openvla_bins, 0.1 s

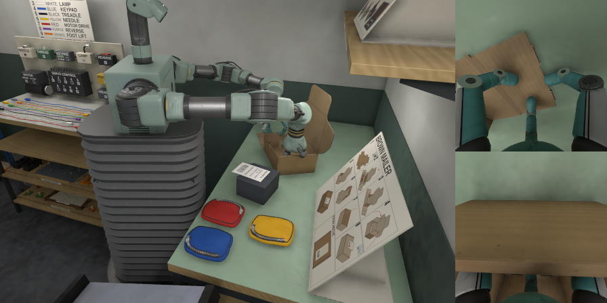R 263 58 1207, 2 83 56, -93 -20 31, 19, tips 0 -18 133, 15 8 132, -15 9 133. L 223 -82 1457, 2 91 42, -24 -40 88, 45, tips 0 31 132, 26 -15 132, -27 -15 132. Base. Camera 645, 1 -87 -49

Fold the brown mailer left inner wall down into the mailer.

128 128 128 128 128 128 48 128 128 128 128 128 128 128 128 128 128 128 128 124 128 127 84 128 128 128 128 128 128 128 128 128 128 128 128
